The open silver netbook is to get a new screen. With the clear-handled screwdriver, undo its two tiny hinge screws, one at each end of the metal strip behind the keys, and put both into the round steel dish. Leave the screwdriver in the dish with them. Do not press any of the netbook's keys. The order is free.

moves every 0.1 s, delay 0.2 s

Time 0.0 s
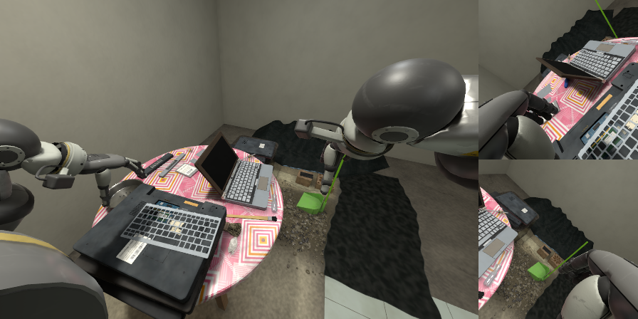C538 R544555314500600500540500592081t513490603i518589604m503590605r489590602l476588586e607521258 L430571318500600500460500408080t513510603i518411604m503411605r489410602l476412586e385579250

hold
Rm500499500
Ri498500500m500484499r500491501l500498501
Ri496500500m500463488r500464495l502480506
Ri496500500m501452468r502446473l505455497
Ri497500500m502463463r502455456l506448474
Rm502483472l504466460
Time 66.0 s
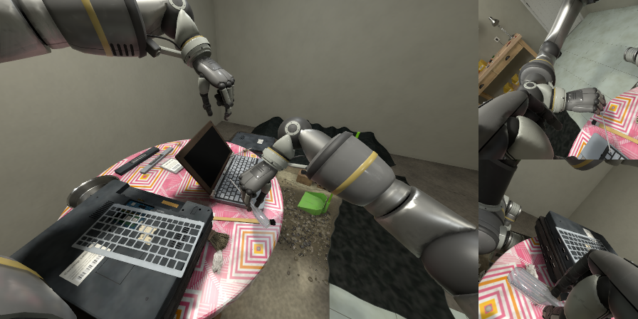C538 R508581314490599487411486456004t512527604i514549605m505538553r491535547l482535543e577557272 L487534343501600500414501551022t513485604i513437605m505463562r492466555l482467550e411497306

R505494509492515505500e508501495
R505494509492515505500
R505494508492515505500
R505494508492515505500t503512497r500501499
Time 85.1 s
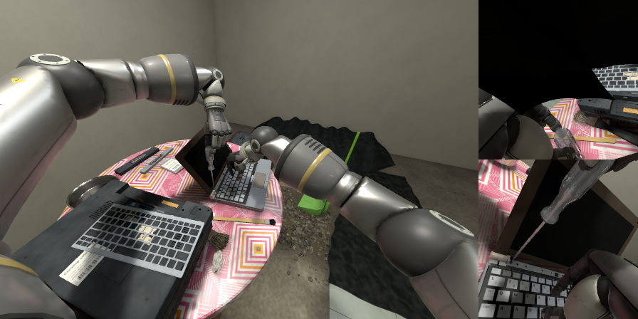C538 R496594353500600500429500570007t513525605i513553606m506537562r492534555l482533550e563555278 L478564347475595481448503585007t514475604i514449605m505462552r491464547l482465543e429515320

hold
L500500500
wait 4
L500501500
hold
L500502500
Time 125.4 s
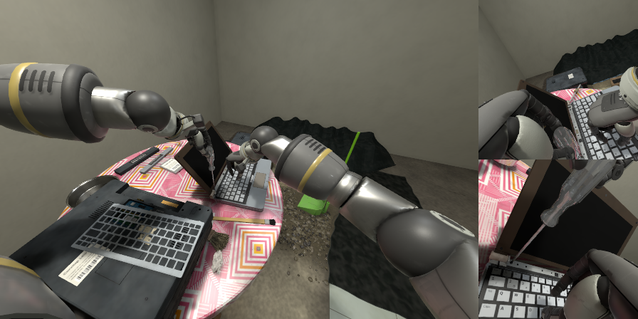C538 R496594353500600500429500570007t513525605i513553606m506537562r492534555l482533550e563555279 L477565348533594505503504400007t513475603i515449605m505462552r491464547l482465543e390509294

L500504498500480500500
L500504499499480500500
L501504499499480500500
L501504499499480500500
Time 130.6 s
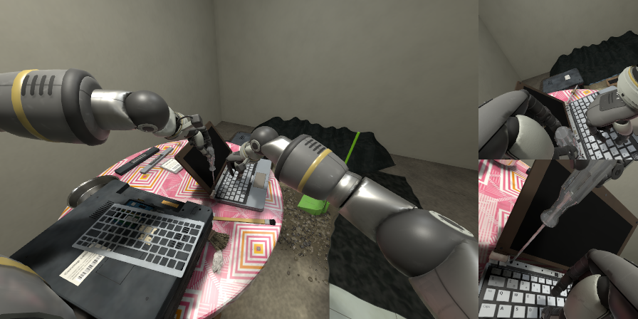C538 R496594354500600500429500570007t513525605i513553606m506537562r492534555l482533550e563555279 L477565348533594499484504401007t516476604i513450605m505462552r491464547l482465543e387515292

L501502501500519500500
L500502501500519500500
L500502501499518500500t497483494
L500502501499518500500
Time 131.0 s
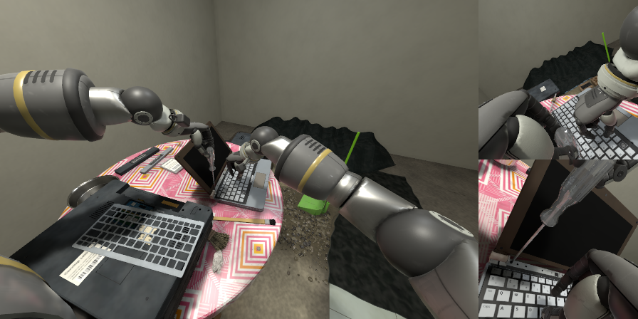C538 R496594354500600500429500570007t513525605i513553606m506537562r492534555l482533550e563555279 L477565348531594489456504410007t517476605i513450605m505462552r491464547l482465543e386516291

L500501501499519500500
L501501501499519500500
L501501501500519500500
L501501500500513500500
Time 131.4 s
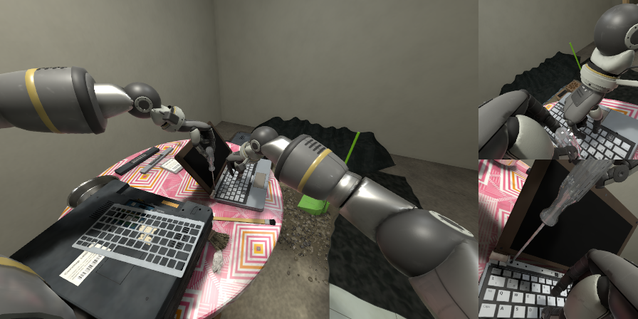C538 R496594353500600500429500570007t513525605i513553606m506537562r492534555l482533550e563555278 L477565348527594480433504426007t515476604i513450605m505462552r491464547l482465543e388515292

hold
hold
hold
L500501500500500501500
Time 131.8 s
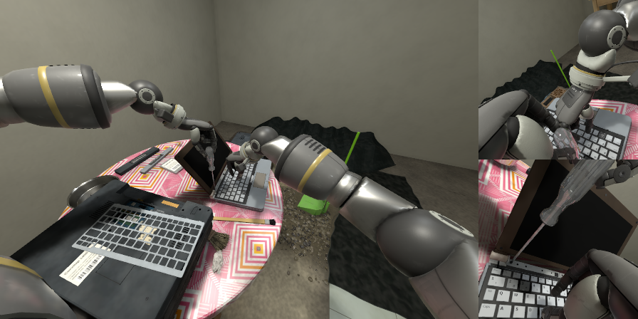C538 R496594353500600500429500570007t513525605i513553606m506537562r492534555l482533550e563555278 L477565348525594478425504434007t514476604i513450605m505462552r491464547l482465543e389515294

L500501500500501501500
L501501500500507501500
L501500500500513500500
L501500501500517500500
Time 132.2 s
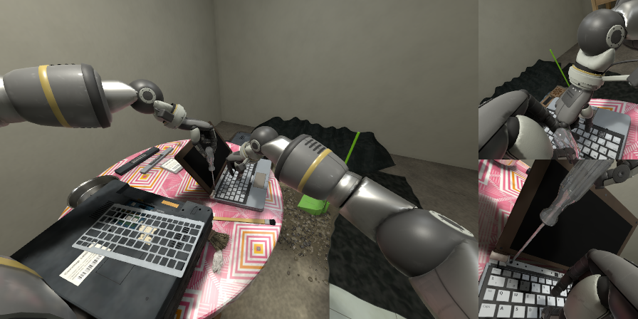C538 R496594354500600500429500570007t513525605i513553606m506537562r492534555l482533550e563555279 L477565348523595477422503438007t513476604i513450605m505462552r491464547l482465543e390515295

L501501501500518500500
L501501500500518500500
L501500500500518500500
L501501501500518500500
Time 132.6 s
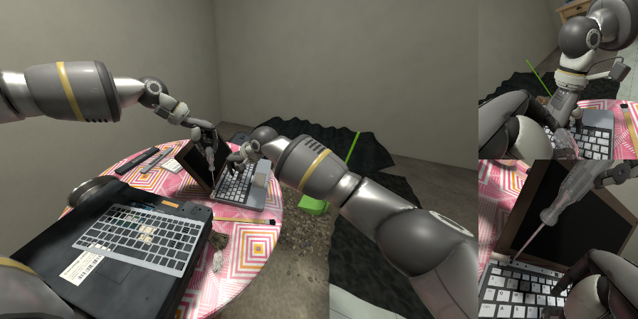C538 R496594353500600500429500570007t513525605i513553606m506537562r492534555l482533550e563555278 L477565348516595471408503460007t513476604i513450605m505462552r491464547l482465543e394514299

L501501501500518500500
L501501500500518500500
L501501500500518500500
L501501500500517500500
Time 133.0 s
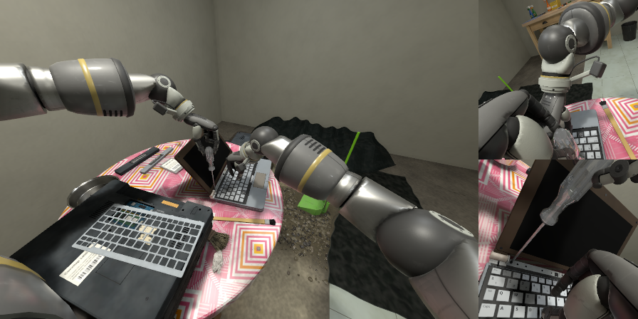C538 R496594353500600500429500570007t513525605i513553606m506537562r492534555l482533550e563555278 L478565348507594468401503487007t513476604i513450605m505462552r491464547l482465543e400514304

L501501500500517500500
L501501500500518500500
L501502500499518500500
L501501500499518500500
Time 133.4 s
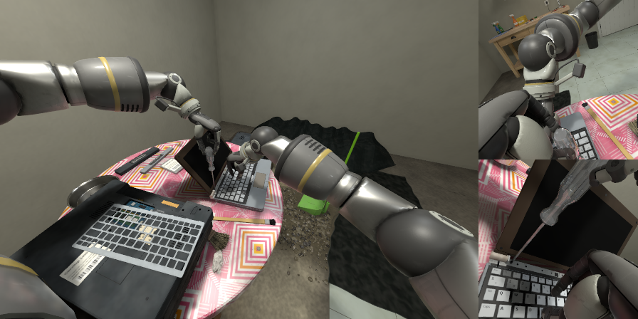C538 R496594353500600500429500570007t513525605i513553606m506537562r492534555l482533550e563555278 L478565348499595467401504515007t513476604i513450605m505462552r491464547l482465543e407513309

L501501500500518500500
L501501499500518500500
L501501499500518501500
L501501500500517501500
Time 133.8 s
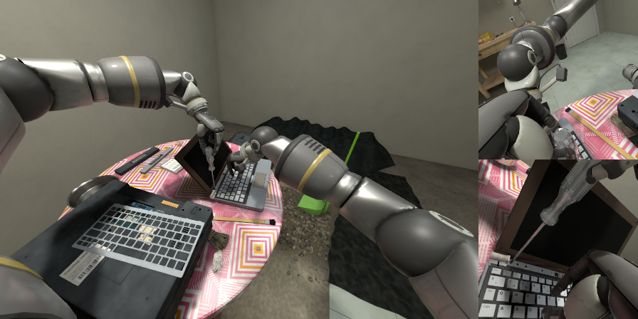C538 R496594353500600500429500570007t513525605i513553606m506537562r492534555l482533550e563555278 L478565348490594468409504541007t513476604i513450605m505462552r491464547l482465543e415514314

L501501500500517500500
L500501499500518500500
L500501499500518500500
L500501499500518500500
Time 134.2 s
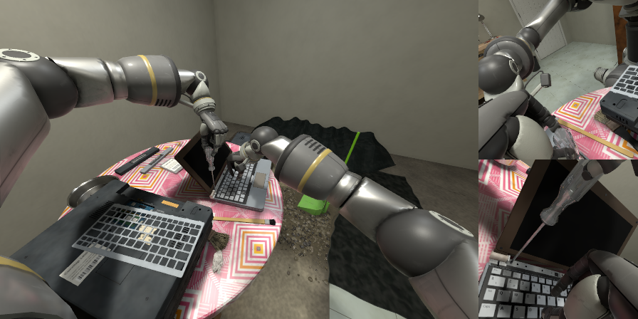C538 R496594353500600500429500570007t513525605i513553606m506537562r492534555l482533550e563555278 L478565347482594472424504564007t513476604i513450605m505462552r491464547l482465543e423514317

L501501500500518500500
L501501500500518500500
L500501499500517500500
L500501499500511501500
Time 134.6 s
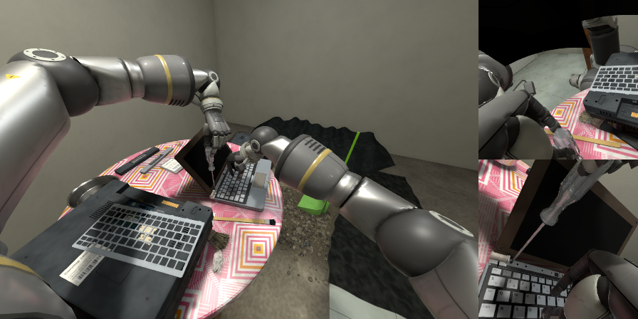C538 R496594353500600500429500570007t513525605i513553606m506537562r492534555l482533550e563555278 L478565347475594478444505583007t513476604i513450605m505462552r491464547l482465543e430514320

hold
L500501500500501500500
hold
hold
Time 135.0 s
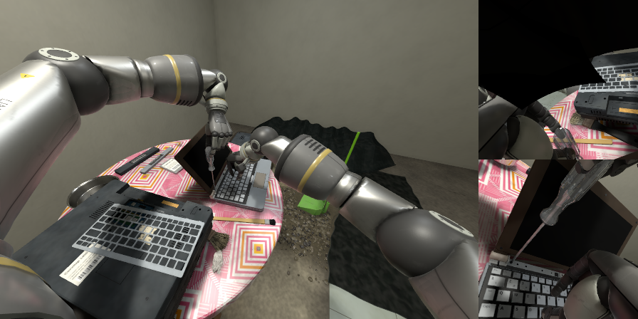C538 R496594353500600500429500570007t513525605i513553606m506537562r492534555l482533550e563555278 L478565347472594481453504588007t513476604i513450605m505462552r491464547l482465543e432513320

L500502501
L500502501501499500500
L499503501501493500500
L499503501501485500500
L499503501500481500500
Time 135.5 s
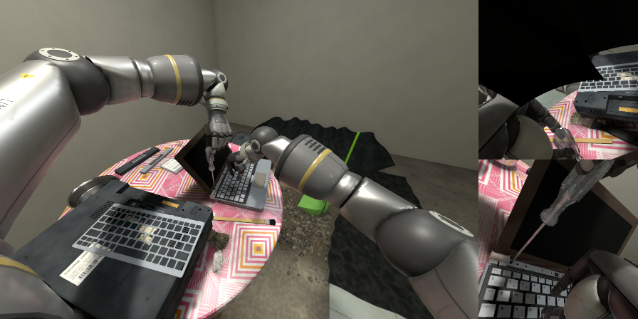C538 R496594354500600500429500570007t513525605i513553606m506537562r492534555l482533550e563555279 L478565347473594480450504587007t513476604i513450605m505462552r491464547l482465543e431513320

L499503501500480500500
L499503501500479500500
L498504501500479500500
L498504501500480500500
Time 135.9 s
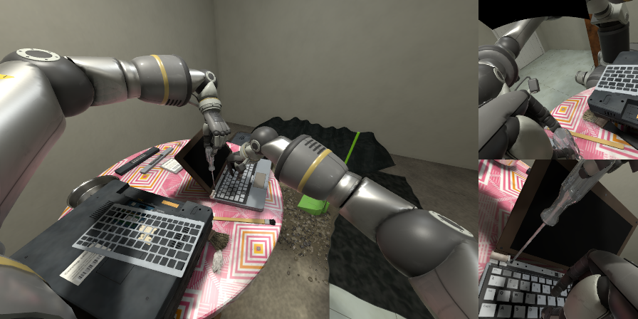C538 R496594354500600500429500570007t513525605i513553606m506537562r492534555l482533550e563555279 L478565348480594474427504569007t512476604i513450605m505462552r491464547l482465543e424514318

L498503501500480500500
L499504501500479500500
L498504501500479499500
L498504501500480499500
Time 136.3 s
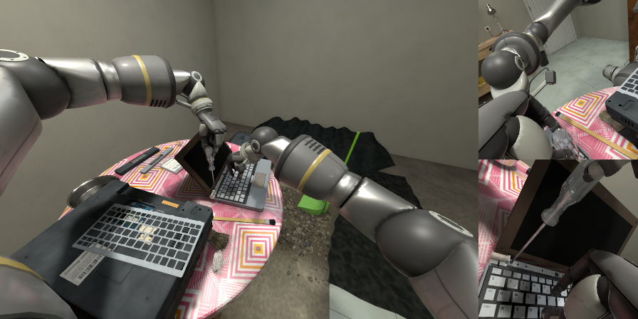C538 R496594354500600500429500570007t513525605i513553606m506537562r492534555l482533550e563555279 L478565348488595470410503544007t510476604i513450605m505462552r491464547l482465543e416513315

L498504501500480500500
L499504500499479500500t506483495i503516494
L499504500499479500500
L498504500500480500500
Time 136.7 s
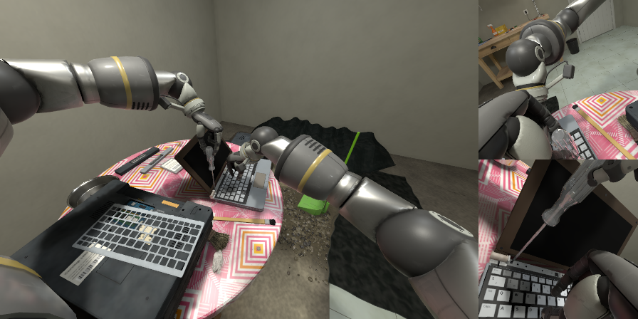C538 R496594354500600500429500570007t513525605i513553606m506537562r492534555l482533550e563555279 L478565348498595468401504516007t509475604i513450605m505462552r491464547l482465543e407514310

L498503500500480500500
L498503500500479500500t508483495
L499504500500479500500
L499503500500479499500
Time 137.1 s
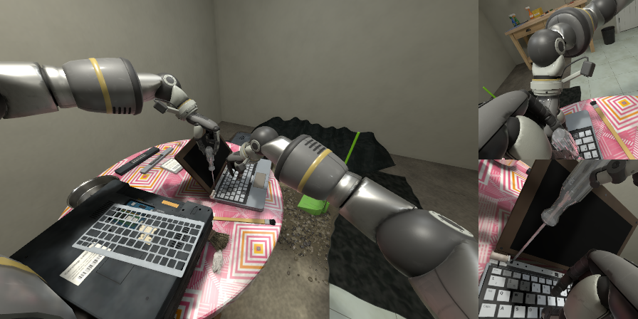C538 R496594354500600500429500570007t513525605i513553606m506537562r492534555l482533550e563555279 L478565348507595469401504487007t509475604i515449605m505462552r491464547l482465543e400514304

L498503500499479499500
L498503500499480500500t509483495
L499503499500480500500
L499503499500479500500t510483494
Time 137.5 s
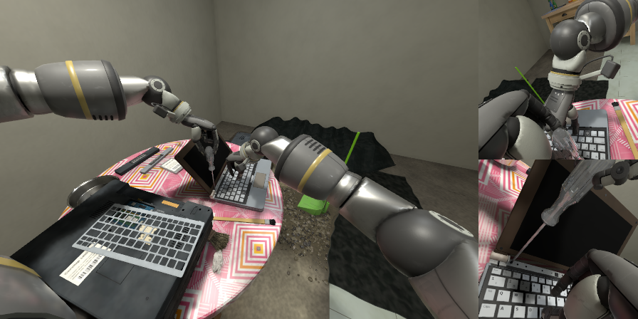C538 R496594354500600500429500570007t513525605i513553606m506537562r492534555l482533550e563555279 L477565348516595472409504458007t509475604i515449605m505462552r491464547l482465543e394514299

L499503499500480499500
L500503500500486499500t511483494
hold
L500503500
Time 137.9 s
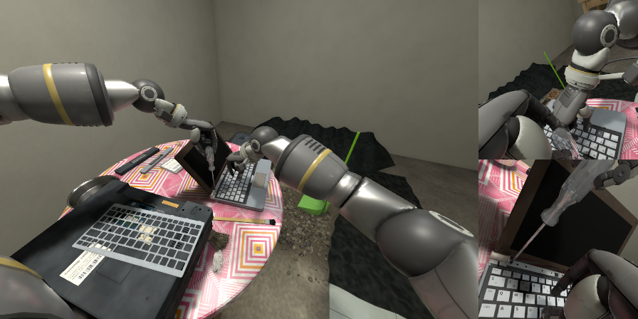C538 R496594354500600500429500570007t513525605i513553606m506537562r492534555l482533550e563555279 L477565348523595478423504437007t510475603i515449606m505462552r491464547l482465543e389514295

hold
Lt511483495
hold
hold
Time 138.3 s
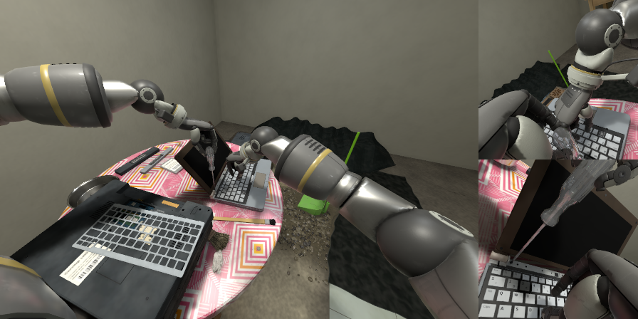C538 R496594354500600500429500570007t513525605i513553606m506537562r492534555l482533550e563555279 L477565348523595478423504436007t511475603i515449606m505462552r491464547l482465543e389514294

hold
hold
hold
hold
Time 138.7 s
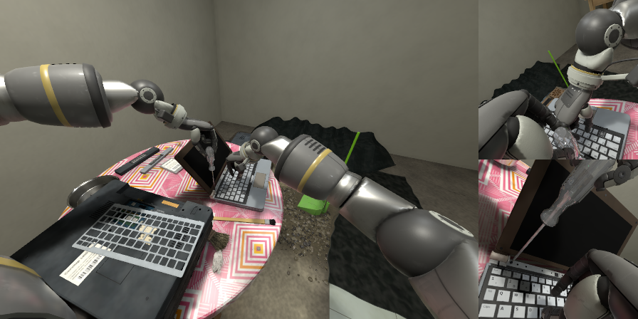C538 R496594354500600500429500570007t513525605i513553606m506537562r492534555l482533550e563555279 L477565348523595478423504436007t513475604i515449606m505462552r491464547l482465543e389514294

hold
L500503499499494500500
L499503499499486500500
L499503499499481499500
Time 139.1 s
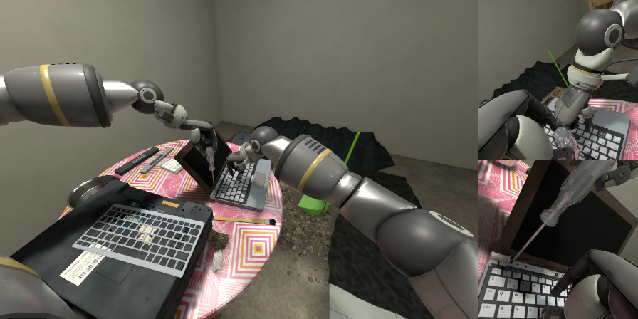C538 R496594353500600500429500570007t513525605i513553606m506537562r492534555l482533550e563555279 L477565348524595479425504434007t513475604i515449606m505462552r491464547l482465543e389514294

L499503499499480499500
L500503499499480500500
L500504499500480500500
L500504498500480500500
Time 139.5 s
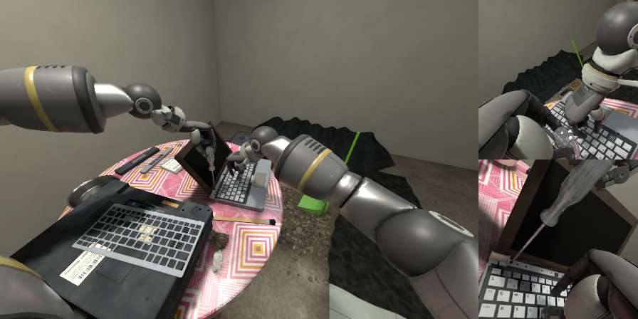C538 R496594354500600500429500570007t513525605i513553606m506537562r492534555l482533550e563555279 L477565348529594485446504416007t513475604i515449606m505462552r491464547l482465543e387513291

L499503498499479500500
L499503499499479500500
L500504499500480499500
L500504499500480499500
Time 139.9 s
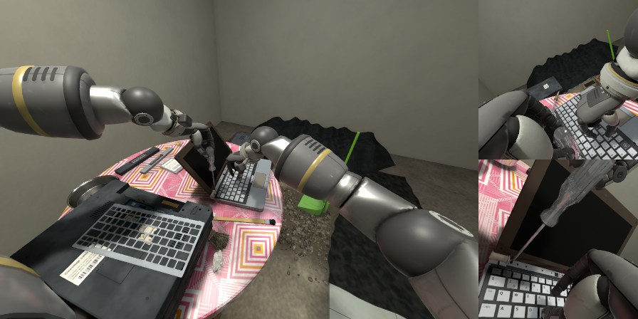C538 R496594354500600500429500570007t513525605i513553606m506537562r492534555l482533550e563555279 L477565348532595495473503404007t513475604i515449606m505462552r491464547l482465543e387512291

L500503498499480500500
L501503498499480500500
L501504499500480500500
L500504499500480500500
